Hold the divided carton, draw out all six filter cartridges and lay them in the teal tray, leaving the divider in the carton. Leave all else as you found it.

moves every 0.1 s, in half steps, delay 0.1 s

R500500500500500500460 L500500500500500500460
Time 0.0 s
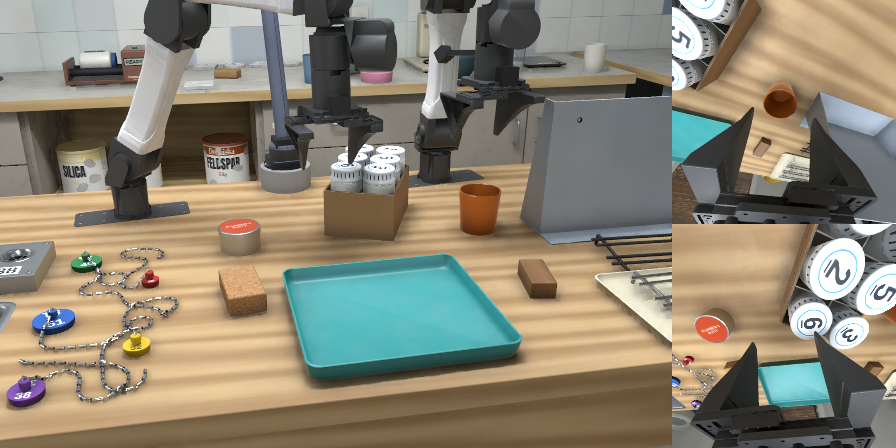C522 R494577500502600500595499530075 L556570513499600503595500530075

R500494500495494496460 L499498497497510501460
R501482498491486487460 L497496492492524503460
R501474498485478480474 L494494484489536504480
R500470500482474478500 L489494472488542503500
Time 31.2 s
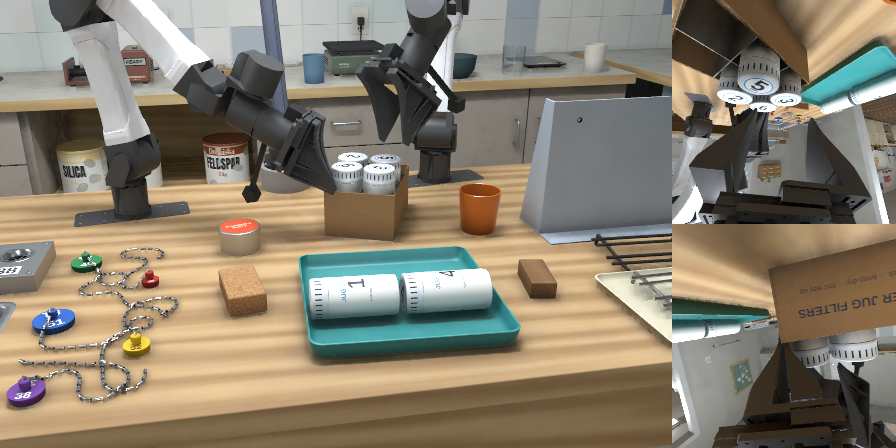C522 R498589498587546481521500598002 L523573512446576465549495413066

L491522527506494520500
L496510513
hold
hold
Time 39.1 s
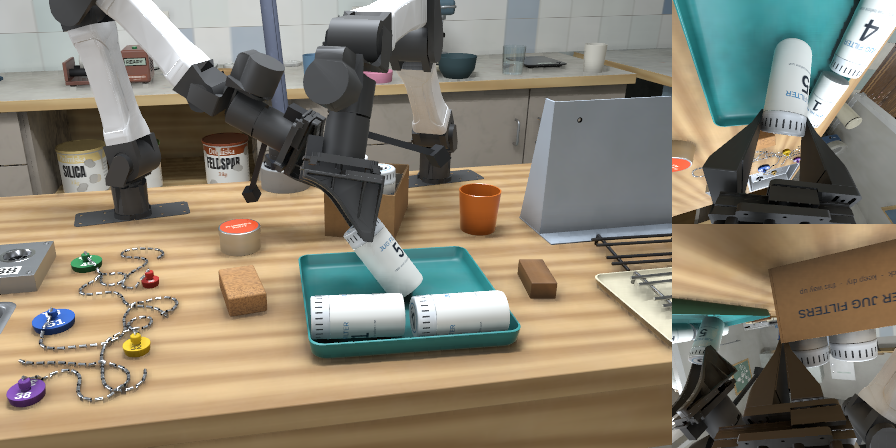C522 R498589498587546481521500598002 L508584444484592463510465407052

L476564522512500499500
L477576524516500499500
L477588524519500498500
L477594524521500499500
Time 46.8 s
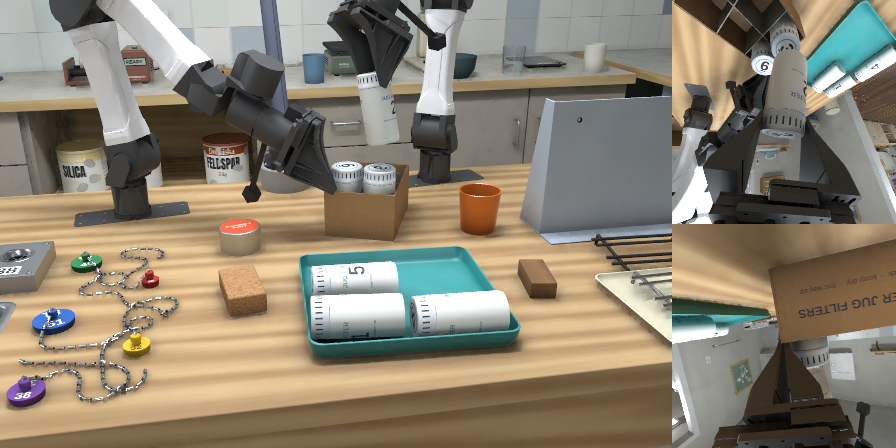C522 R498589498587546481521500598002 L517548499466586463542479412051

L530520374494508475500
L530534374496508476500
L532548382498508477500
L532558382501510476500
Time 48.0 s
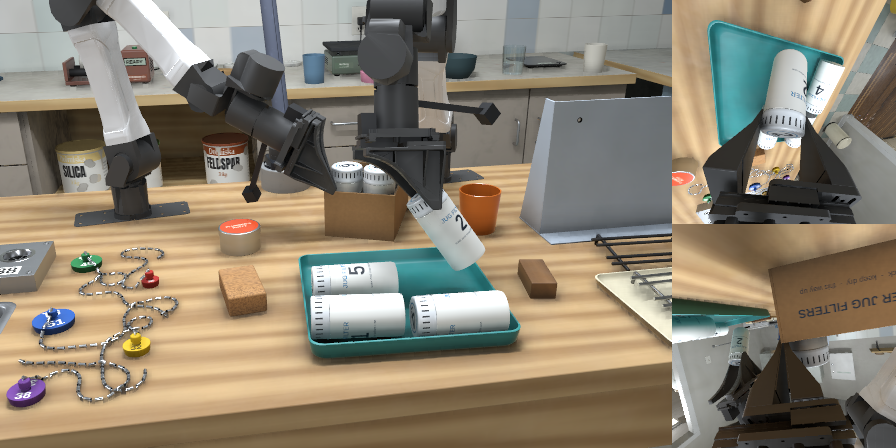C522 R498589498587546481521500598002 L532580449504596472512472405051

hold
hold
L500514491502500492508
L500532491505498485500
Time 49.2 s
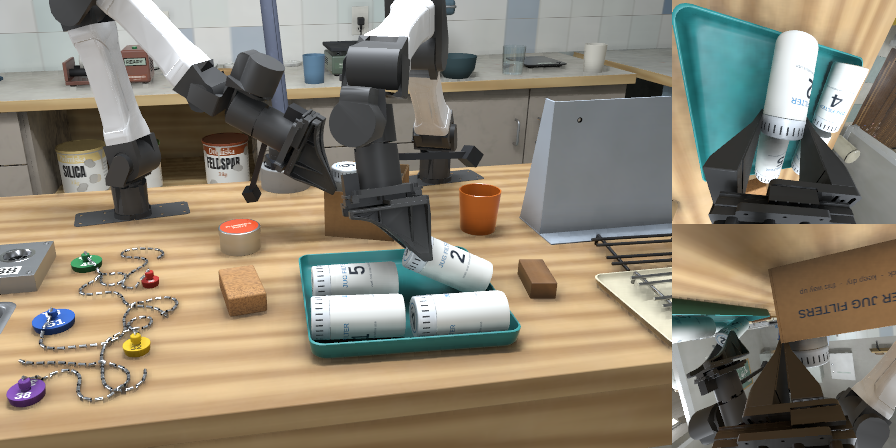C522 R498589498587546481521500598002 L528596446510596473510472404051

L479564498507504512500
L487560498508502511500
L490546502
hold
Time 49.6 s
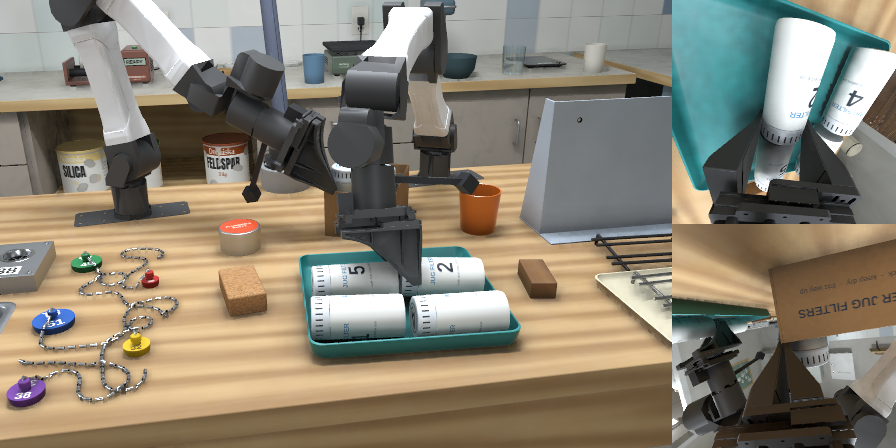C522 R498589498587546481521500598002 L525603443504596473509473404052

hold
L500512504504500502511
L499500502500500500500
L501488503
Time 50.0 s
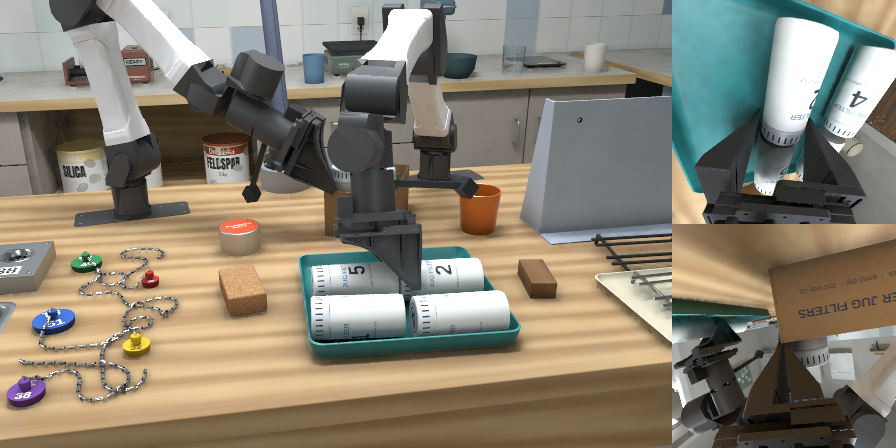C522 R498589498587546481521500598002 L524602443504596472509472404062

L504472506
L500450509501498503500
L497430510498496508500
L492416521495492520500
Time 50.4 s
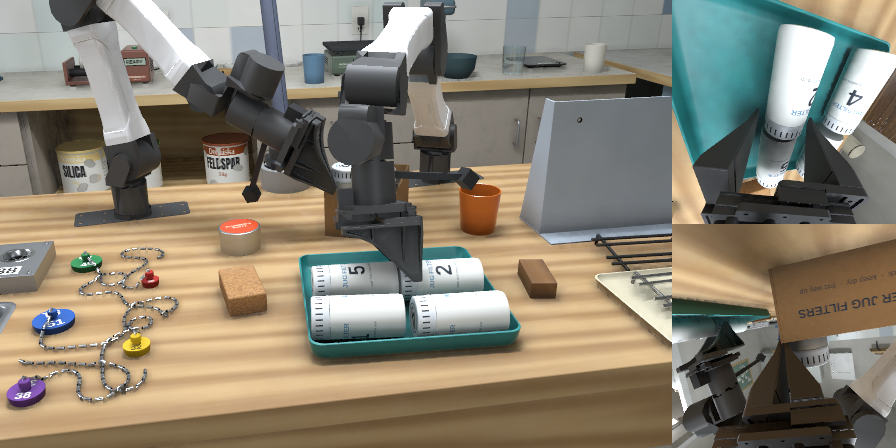C522 R498589498587546481521500598002 L525597445504597475510474404062

L490410535494488530504
L491410556495484538500
L491416578498484537500
L491430598501486534500
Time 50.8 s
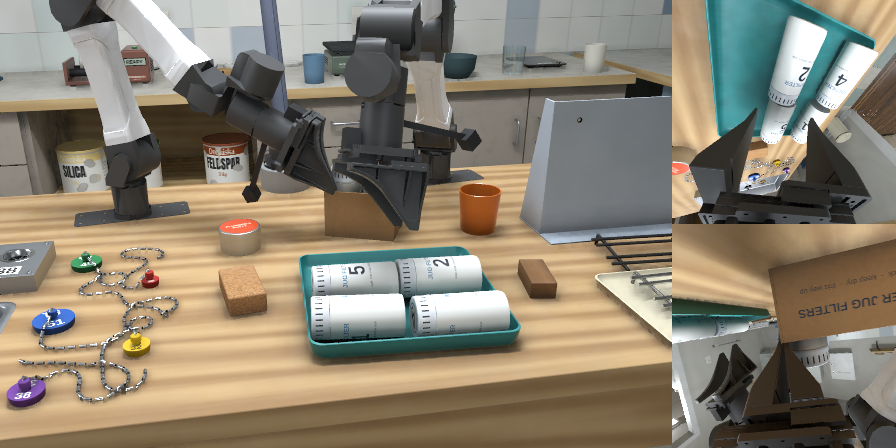C522 R498589498587546481521500598002 L523581454485595471524475406066

L490442608502486532500
L493458615505486531500
L495470620505486531500
L494486622505486531500
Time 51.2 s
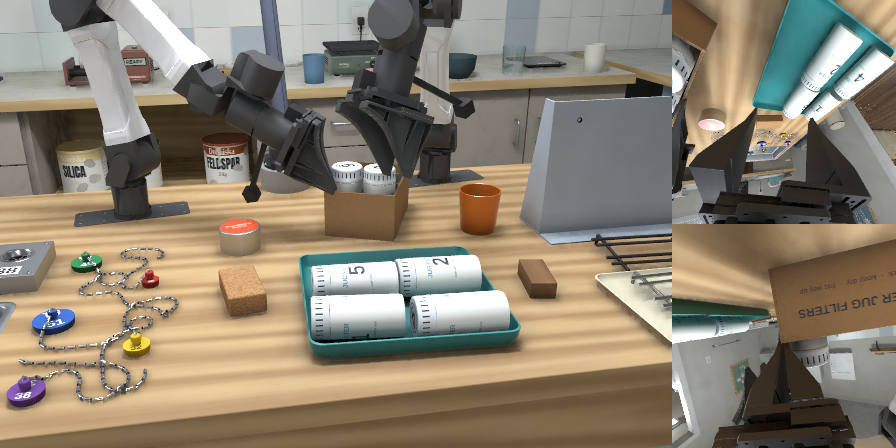C522 R498589498587546481521500598002 L522572475468590470536483408066

L491498624505488531500
L490514617504488533500
L490524604506488534500
L489530579506486534500
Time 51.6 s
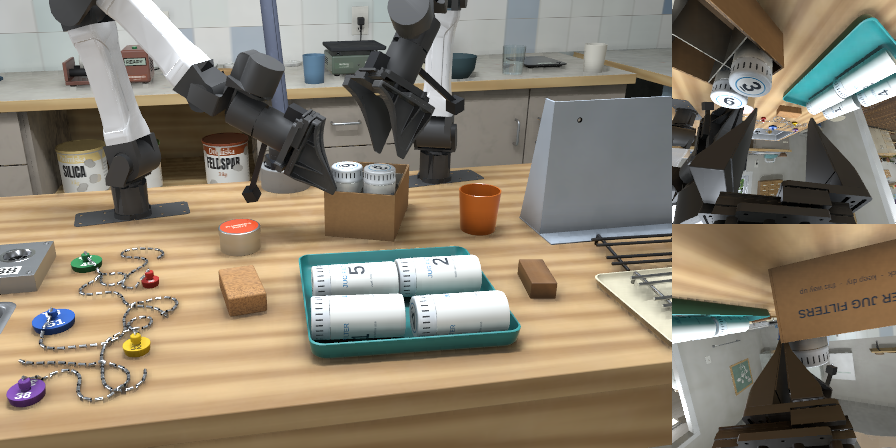C522 R498589498587546481521500598002 L520573496452582469546493411066

L489528555505488531500
L492520530503492521500
hold
hold
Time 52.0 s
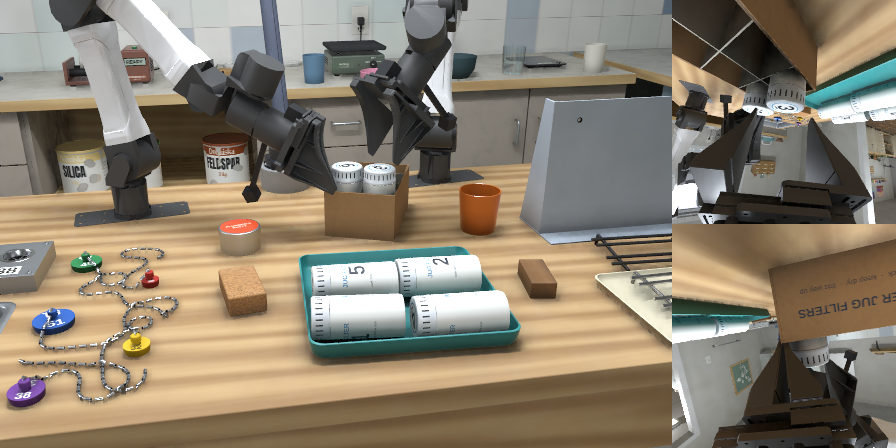C522 R498589498587546481521500598002 L518577503443576468551503414066

hold
L498514499500498500500
L496526498
L497534496
L494532495
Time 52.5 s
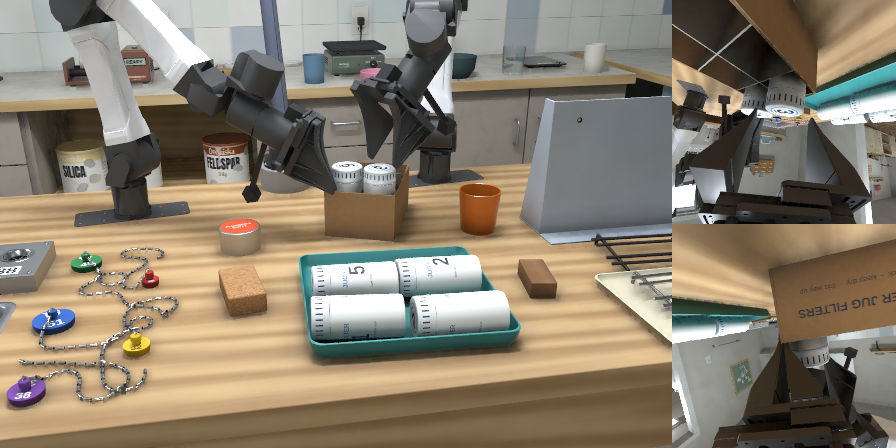C522 R498589498587546481521500598002 L518580503443576468551502414066

L492532494
L491530496
L495524497
hold
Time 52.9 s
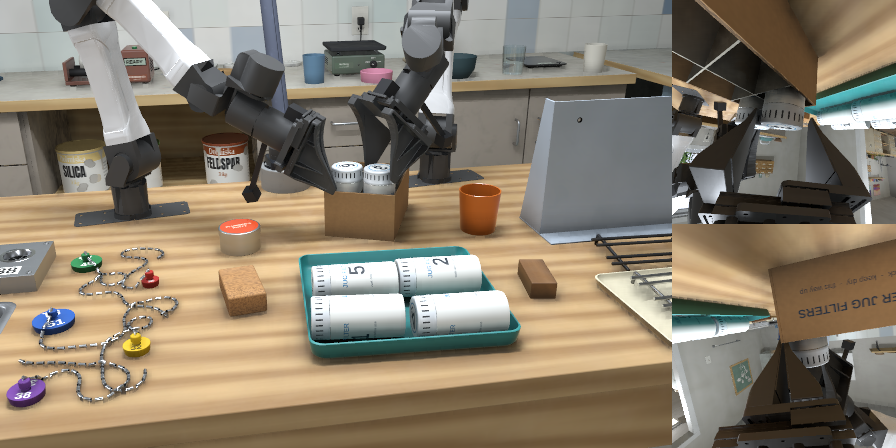C522 R498589498587546481521500598002 L516585501443575468551502414066

hold
L499504502500500500482
hold
hold
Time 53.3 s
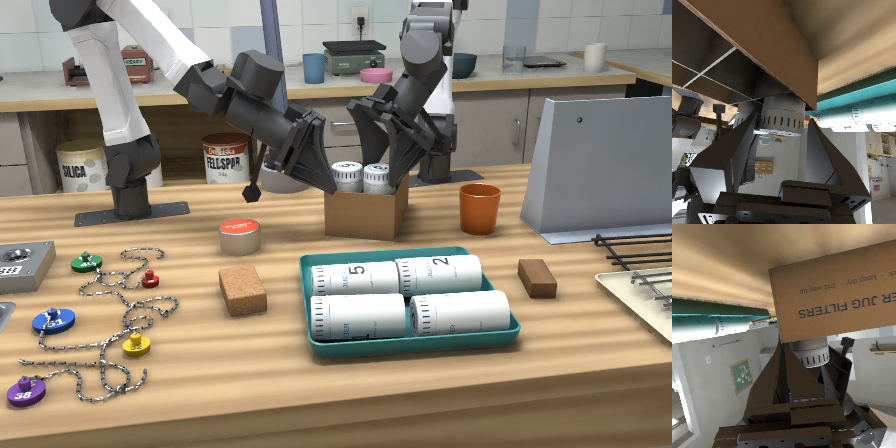C522 R498589498587546481521500598002 L516586501442575468551502414052

hold
hold
L499502502501500498495
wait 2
L500480500
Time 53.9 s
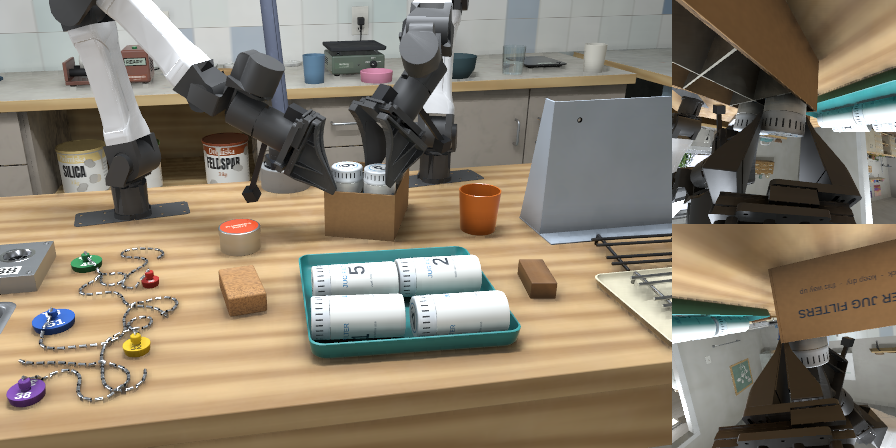C522 R498589498587546481521500598002 L516586501443575468551502414051

L500456500502498501500
L498434499
L496424498
L499420497
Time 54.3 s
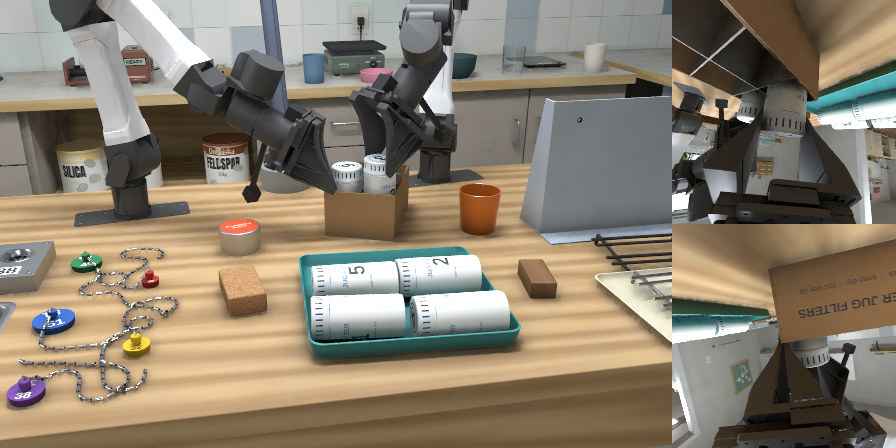C522 R498589498587546481521500598002 L516579502443576469552503414051

L498418495498500499500
L497420488497506492500
L498426472497512483500
L495442442497518474500
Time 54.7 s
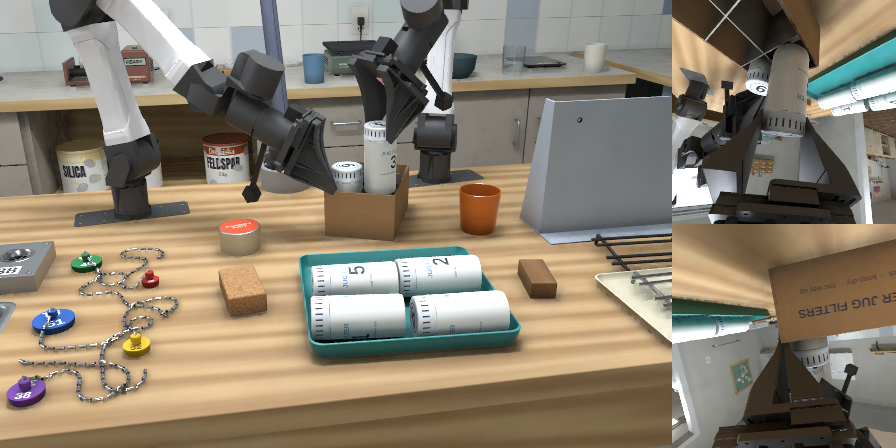C522 R498589498587546481521500598002 L517565500445578470550502413051

L491460413499522470500
L484488390499524470500
L480514386498524472500
L478538389498522472500
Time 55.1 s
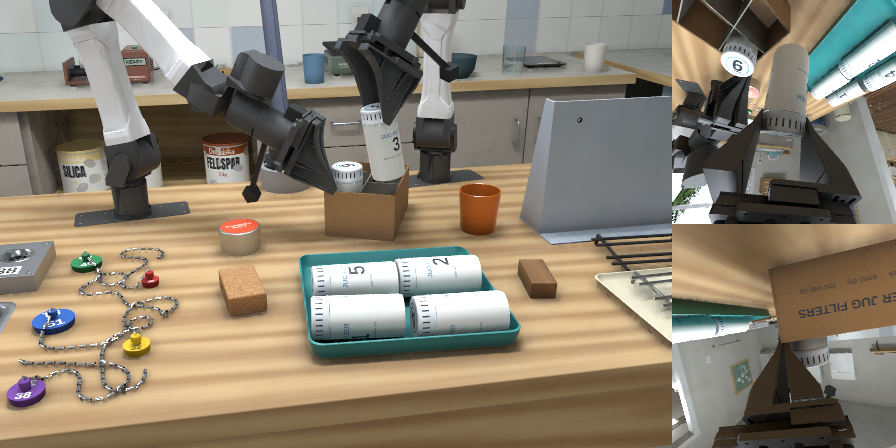C522 R498589498587546481521500598002 L515559484457587476537493407051

L479554397498522472500
L479564410500522473500
L482568427500524473500
L487562449501522476500
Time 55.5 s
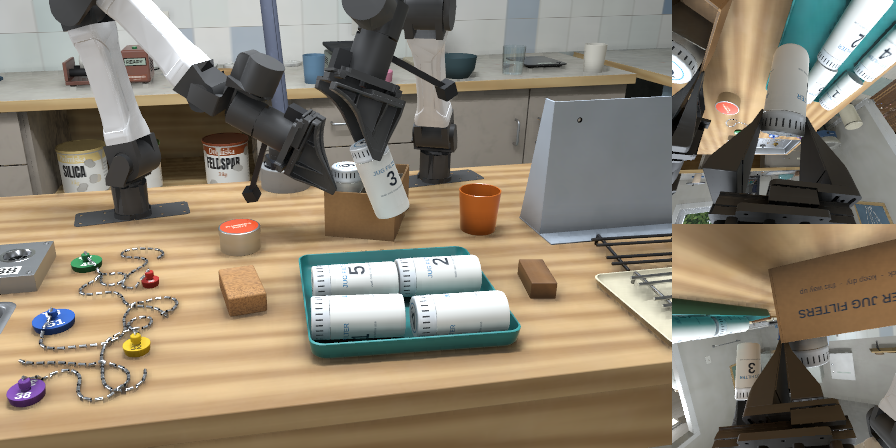C522 R498589498587546481521500598002 L511570467471594482522488403051

L493550468499518479500
L497530483497512488500
hold
hold
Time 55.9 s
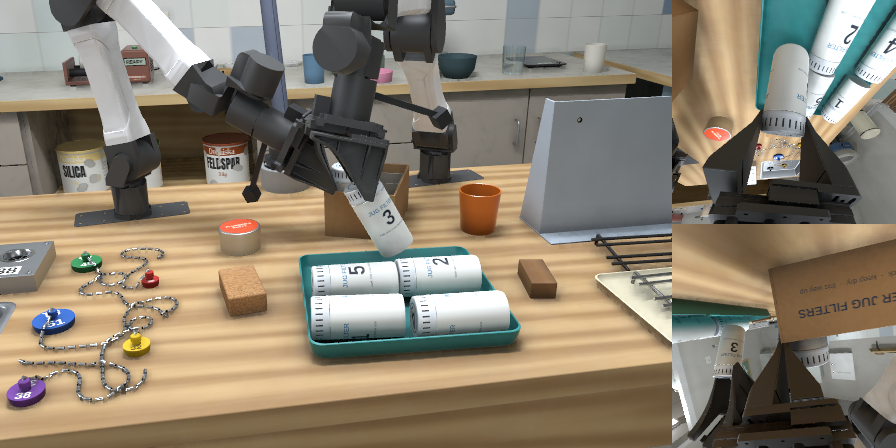C522 R498589498587546481521500598002 L510578461480597485511487401051

hold
L494516495502500492508
L489534495503500484500
L484546497504500482500
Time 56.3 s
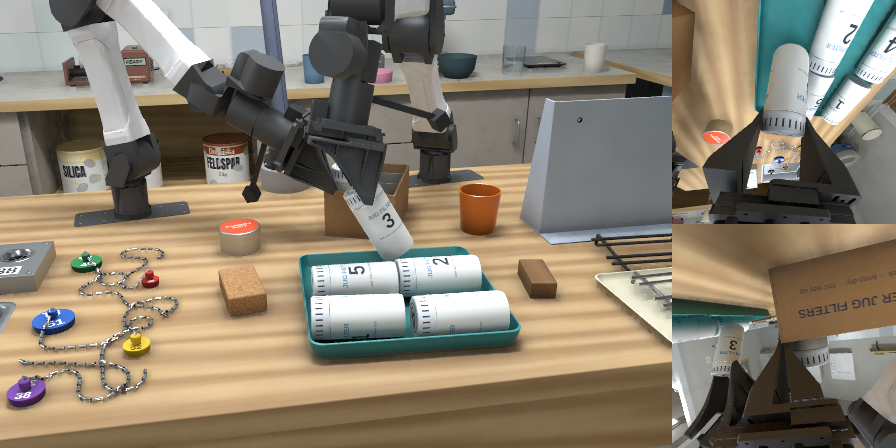C522 R498589498587546481521500598002 L509581461484598486510488401052

L481546498505500485500
L473538496
L465534494498500499500
L463538498498500504500
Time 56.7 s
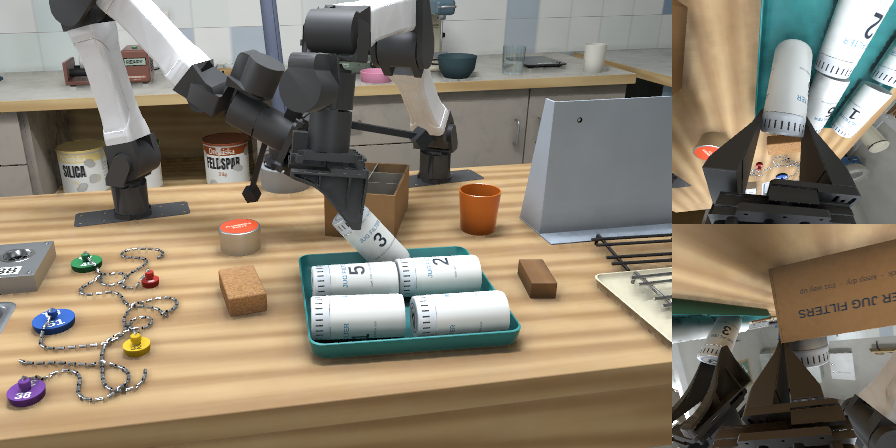C522 R498589498587546481521500598002 L505588461490599488509489401052

L464546496500500504500
L462552495502500505500
L463556493502500505500
L467560495504500506500
